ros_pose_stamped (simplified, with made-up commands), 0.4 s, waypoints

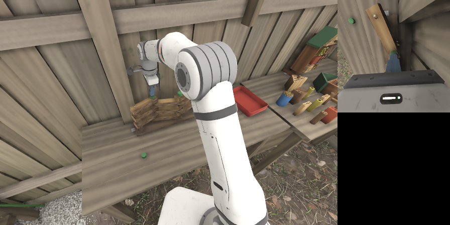R 525 410 232, 1 1 -100, 79 61 2, 0. Base. Head 16 48. Camera -4 169 714, 65 18 -74, 27 -96 0
pose: {position: {x: 0.5250, y: 0.4103, z: 0.2317}, orientation: {x: 0.443, y: 0.896, z: 0.009, w: 0.003}}
gripper: {position: 0.0000}
base: {forward: 0.0000, left: 0.0000, turn_left: 0.000}
head: {pan: 0.276, tilt: 0.838}

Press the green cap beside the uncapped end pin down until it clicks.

pose: {position: {x: 0.5233, y: 0.4102, z: 0.2450}, orientation: {x: 0.443, y: 0.896, z: 0.001, w: -0.001}}
gripper: {position: 0.0386}
base: {forward: 0.0001, left: 0.0000, turn_left: 0.000}
head: {pan: 0.274, tilt: 0.838}
